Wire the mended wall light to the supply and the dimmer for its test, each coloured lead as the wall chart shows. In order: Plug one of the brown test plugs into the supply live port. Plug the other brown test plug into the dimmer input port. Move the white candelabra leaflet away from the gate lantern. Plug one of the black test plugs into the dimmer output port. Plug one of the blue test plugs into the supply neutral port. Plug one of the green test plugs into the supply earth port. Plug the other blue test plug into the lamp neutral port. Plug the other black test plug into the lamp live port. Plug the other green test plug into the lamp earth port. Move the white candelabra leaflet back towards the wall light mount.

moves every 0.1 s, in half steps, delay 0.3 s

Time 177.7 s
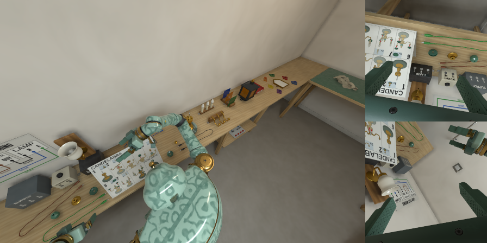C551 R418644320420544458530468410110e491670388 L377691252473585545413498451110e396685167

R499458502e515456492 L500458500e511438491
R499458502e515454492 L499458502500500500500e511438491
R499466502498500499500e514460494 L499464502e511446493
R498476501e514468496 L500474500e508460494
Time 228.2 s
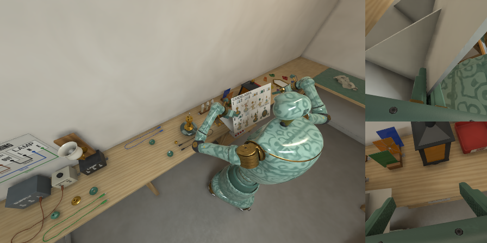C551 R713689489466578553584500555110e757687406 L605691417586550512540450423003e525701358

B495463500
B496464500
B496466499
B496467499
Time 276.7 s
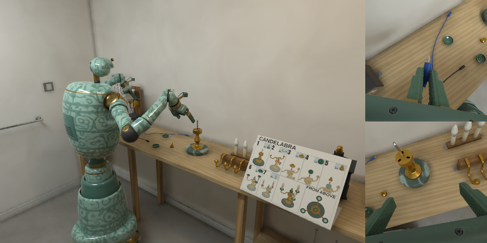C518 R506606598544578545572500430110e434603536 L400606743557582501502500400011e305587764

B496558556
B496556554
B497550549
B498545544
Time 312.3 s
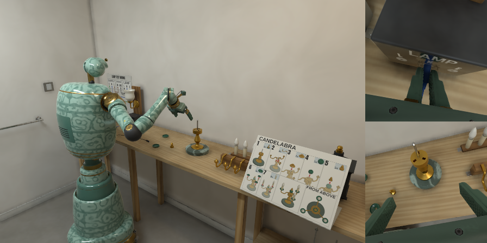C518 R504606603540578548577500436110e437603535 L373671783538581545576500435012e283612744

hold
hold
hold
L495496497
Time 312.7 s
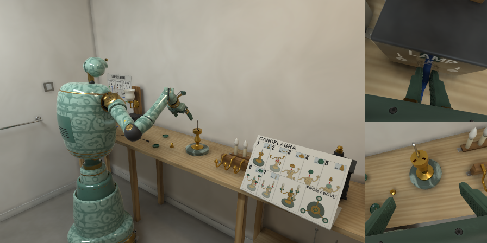C518 R504606603540578548577500436110e437603535 L373671783538581545576500435026e283612744

L491486492
L488466475500504500504
L485442454500510500500
L490436436500520500500
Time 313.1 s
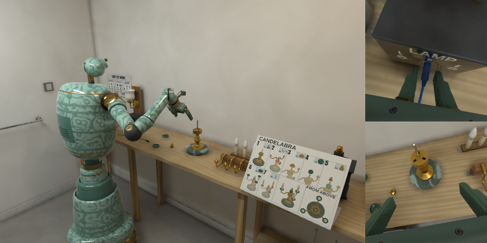C518 R504606603540578548577500436110e437603535 L372670782538581545576500435027e282612744

L505444427500530500500
L522458426500538500500
L530470429500540500500
L535478429499540502500
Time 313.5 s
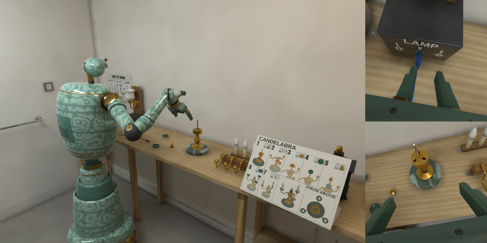C518 R504606603540578549577500436110e437603535 L370659772542581541569500428031e276607744

L536482430499540502500
L540486433500538500500
L542490432500538500500
L542492432500540500500
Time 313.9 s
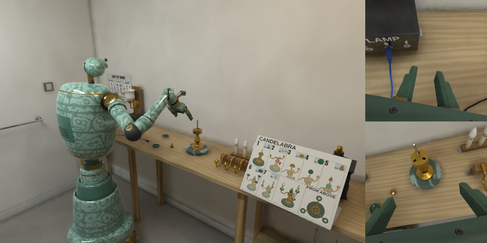C518 R504606603540578549577500436110e437603535 L376653759551581529549501413031e276605744

L542494432499540502500e536504511
L541494434499538502500
L543496435500538500500
L543498435498538499500
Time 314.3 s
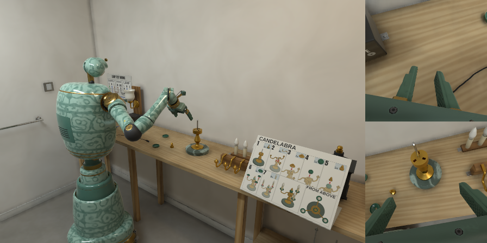C518 R504606603540578548577500436110e437603535 L386651743557581512519501402031e282606746

L542500432498538499500
L544500433500538500500
L544500433500540500500
L543502435500540500500
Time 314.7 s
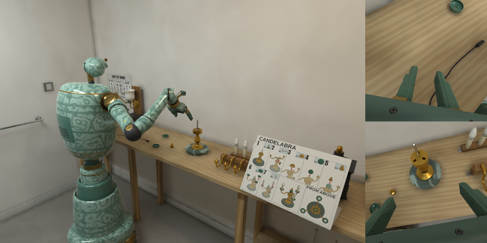C518 R504606603540578548577500436110e437603535 L395651729558581495491500400031e291608748

L544504433500538500500
L544508433500538500500
L547510433500538500500
L548514431500538500500
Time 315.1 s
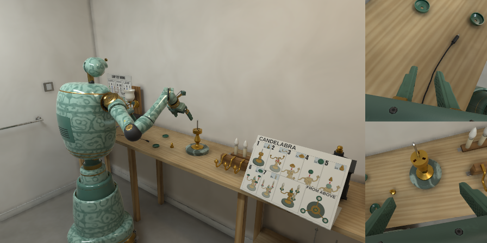C518 R504606603540578548577500436110e437603535 L404651716554582479463500407031e304611748

L548524431502538501500
L545532439500530500500
L540538447500518500500
L528534465
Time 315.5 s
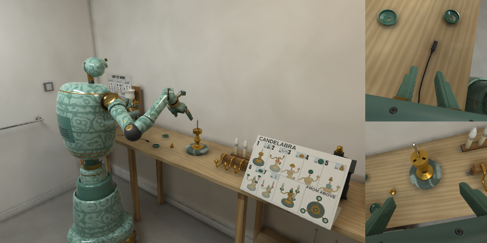C518 R504606603540578548577500436110e437603535 L415654701545582465439500421031e319613746

L513516484
hold
hold
L499500502
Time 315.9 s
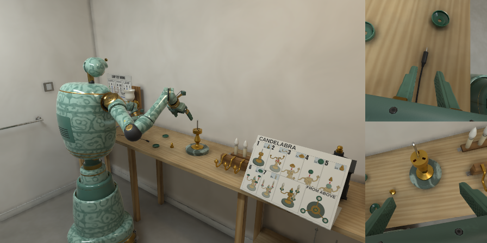C518 R504606603540578548577500436110e437603535 L422661692541582460430500429031e332618740

hold
L500502500
L510518492500502500500
L520538484500504500500
L526548479500504500500
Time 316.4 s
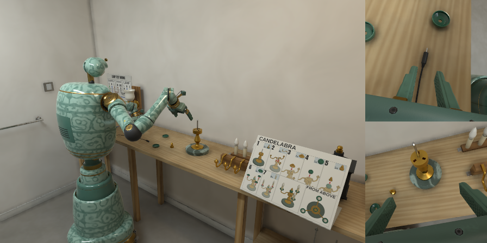C518 R504606603540578549577500436110e437603535 L422661692541582460430500428031e332618739

L527550477500506500500
L524546478
L522540478
L515532484
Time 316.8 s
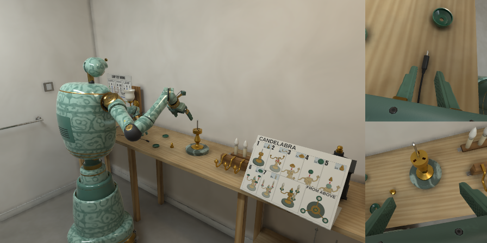C518 R504606603540578548577500436110e437603535 L426669688540582459428500430031e335621736

L510524488
L507518493
L503514495
L501508498
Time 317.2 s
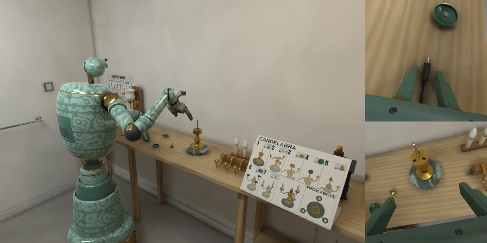C518 R504606603540578548577500436110e437603535 L431677684539582458427500432031e340626730

hold
hold
L501504498500502500470
L501502498
L501500498500500500500
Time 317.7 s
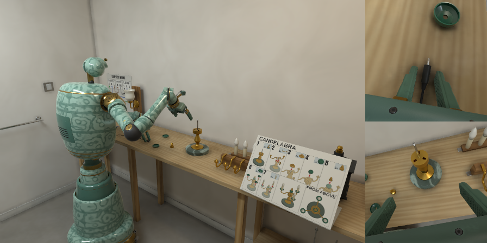C518 R504605603540578549577500436110e437603536 L431679684539582458427500431030e341627728

hold
hold
hold
L499474502500496500500
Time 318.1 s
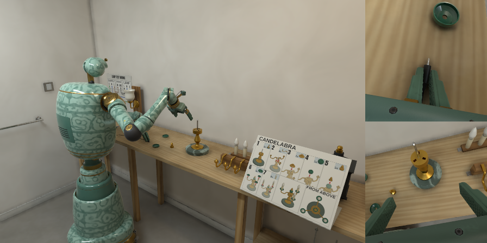C518 R504606603540578549577500436110e437603535 L431679684539582458427500432012e341627728

L498444503500492500500
L492414509500490500500
L487398513498488499500
L482392520498486499500
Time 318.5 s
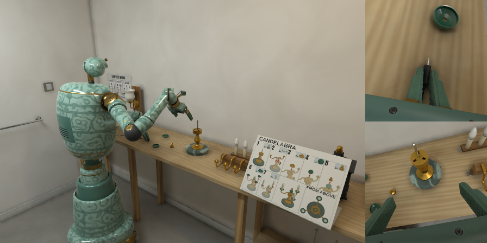C518 R504606603540578549577500436110e437603535 L431675684540582459428500430012e341626729

L476390525497484498500
L471392529497484498500
L468392534497482498500
L463394538497482498500
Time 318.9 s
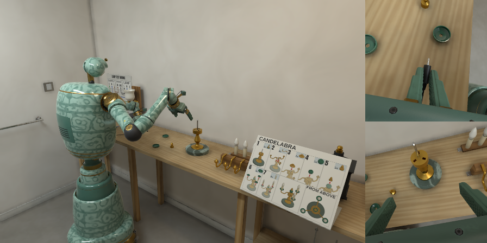C518 R504606603540578549577500436110e437603535 L429655687545581463436501423012e339617737

L459398540497482498500
L455400542497482498500
L453402546498482499500
L451406549498482499500
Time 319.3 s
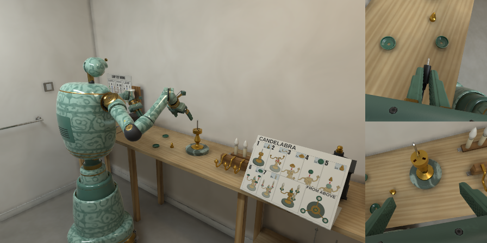C518 R504606603540578549577500437110e437603535 L422633695552579468447500415012e332605746

L447408551498480496500
L443412554498480496500
L440414554498480496500
L439418556498480496500
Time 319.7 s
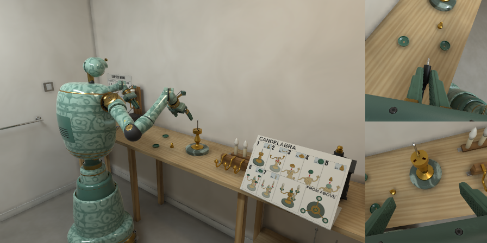C518 R504606603540578549577500437110e437603535 L412613705557578475459500409012e322592752

L438422557498480496500
L435424562499478497500
L432428563499478497500
L429430564499478497500
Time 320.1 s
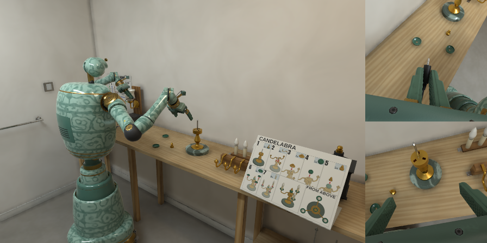C518 R504606603540578549577500437110e437603535 L400596716563576483473500404012e306581755

L427432567499478497500
L424438568499476497500
L423444569499476497500
L421448573499474497500
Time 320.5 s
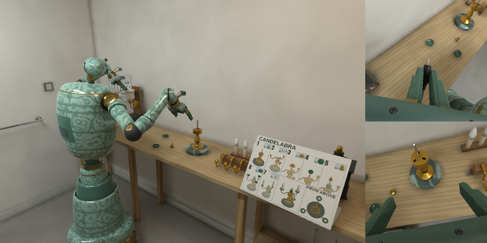C518 R504606603540578549577500437110e437603535 L386581730567574493489500401012e289573753

L417452575501474498500
L417458575500474500500
L416464576500472500500
L414472580500470500500
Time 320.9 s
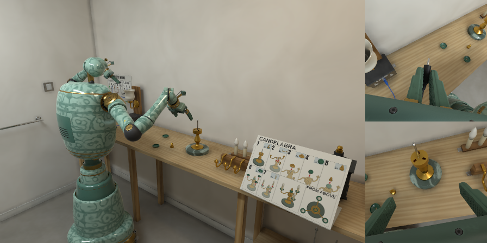C518 R504606603540578549577500437110e437603535 L372571742569573503505500400012e274570747

L411480580500470500500
L410490582499468502500
L410504582499466502500
L414522583499464504500
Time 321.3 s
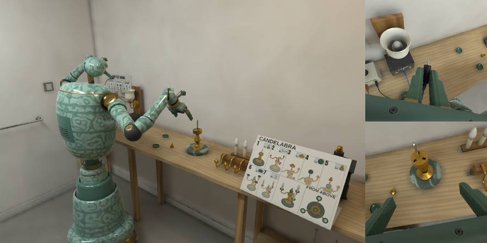C518 R504606603540578549577500436110e437603535 L352563760566572518527500404012e263571741

L418540580498462506500
L433562573497464505500
L445582565496464507500
L465598549496468507500
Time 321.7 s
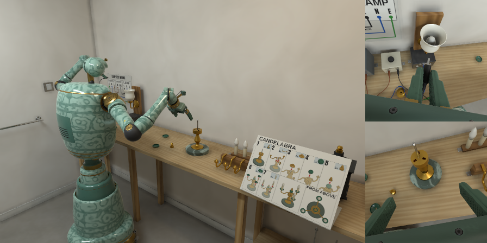C518 R504606603540578549577500436110e437603535 L334566777559574533549500413012e254573735

L484606535496472507500
L503612521497478505500
L516614513495482504500
L526612505495490504500
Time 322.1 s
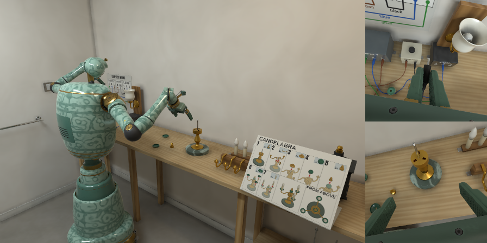C518 R504606603540578549577500436110e437603535 L324583788546577543568500427012e247575728

L534610499496494502500
L540608493498498503500
L545606489
L551606488497500501500
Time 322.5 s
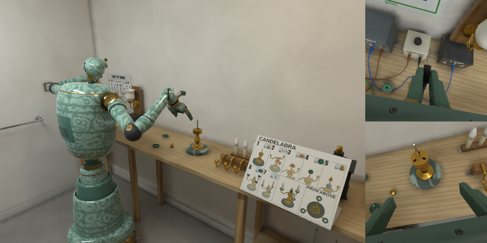C518 R504606603540578549577500436110e437603535 L327607791539580545576500435012e246576727

L552604486497500501500
L555604486
L556602484e547528538
L558598485
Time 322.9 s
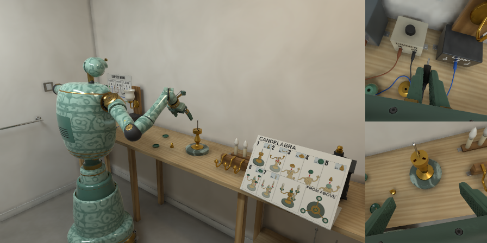C518 R504606603540578548577500436110e437603535 L337629789537582544577500436012e250579732

L559596486500500500500
L558598485
L555592489
L550578490
